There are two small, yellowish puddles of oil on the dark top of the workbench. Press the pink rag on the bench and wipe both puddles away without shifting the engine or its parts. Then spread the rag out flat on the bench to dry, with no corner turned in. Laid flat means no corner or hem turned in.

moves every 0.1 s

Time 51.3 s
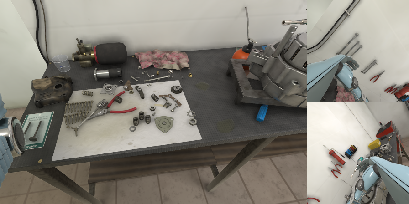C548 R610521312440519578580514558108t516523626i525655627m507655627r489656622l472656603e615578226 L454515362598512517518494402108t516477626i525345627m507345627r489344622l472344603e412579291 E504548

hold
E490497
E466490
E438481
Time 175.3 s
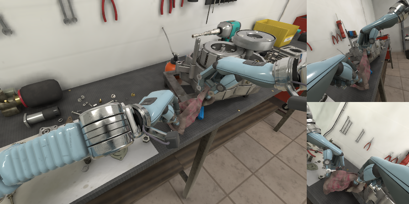C541 R536569335479597508435479573000t517583625i518594628m507570580r490565558l478562551e610502250 L515584324541591501471514405000t517418625i517403628m505442581r491442563l479439552e415578276 E481541

Re496492502
hold
Re495492502
Re493491502
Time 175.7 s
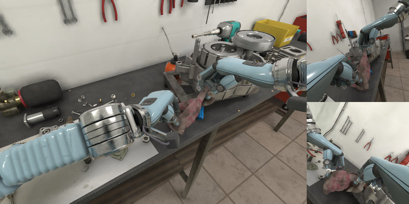C541 R536569335478597508435479573000t517583625i518594628m507570580r490565558l478562551e608499251 L515584324541591501471514405000t517418625i517403628m505442581r491442563l479439552e415578276 E481541

R499498501 L498498501
R497495505501501500500 L496493505501500500500
R495491511503503500500 L493487511503501499500
R491486519504506500500 L488480518505501498500
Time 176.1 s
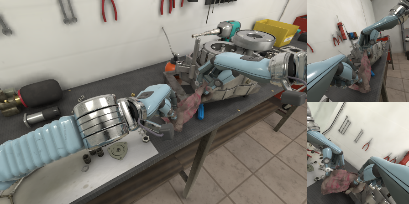C541 R535566339479597512437477575000t517583625i518594628m507570580r490565558l478562551e607497252 L512580328542591503470517406000t517418625i517403628m505442581r491442563l479439552e414576276 E481541

R487481526505508499500 L483474524506500497500
R484479531506509498500e500505523 L479470529506499497500
R481477533508510498500e502511529 L478467532506498498500
R480476535508510497500e504521536 L479466533506496499500
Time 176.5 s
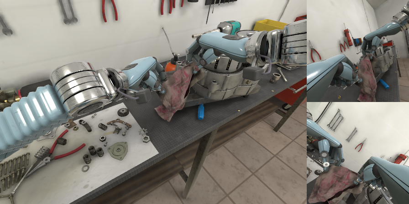C541 R528557354485596524447472580000t517583625i518594628m507570580r490565558l478562551e607499262 L504566342545589512473526407000t517418625i517403628m505442581r491442563l479439552e409569276 E481541

R480476535508510496500e510547547 L479469531506495500500m501500494
R483479531507509497500e512577555 L481473529505494500500
R486482529506508497500e500580557 L483475528504494500500
R483483531506507498500 L482476530504494501500
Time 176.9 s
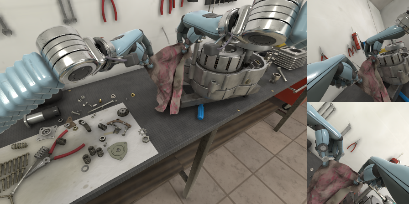C541 R521548368493594533456467584000t517583625i518594628m507570580r490565558l478562551e609526284 L495554356543588522480532407000t517418625i517403628m506442581r491442563l479439552e407561279 E481541

R478483534507506499500 L478476534505493501500
R477485537507504501500 L477476537506492501500e503485507
R478488539507503503500 L479479539507493501500e505486507
R480490540507502504500 L479483541507493501500e507490507
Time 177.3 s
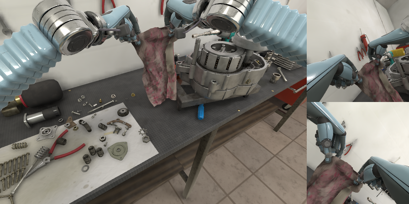C541 R512542386493591541462459583000t517583625i518594628m507570580r490565558l478562551e596541304 L485544374539586533489540409000t517418625i517403628m506442581r491442563l479439552e409554282 E481541

R480491539506502505500 L479486541507493502500
R481495538506502505500 L479491540507494502500
R482498538506501504500 L480495539507494501500
R482502537506501504500 L481500538506495501500
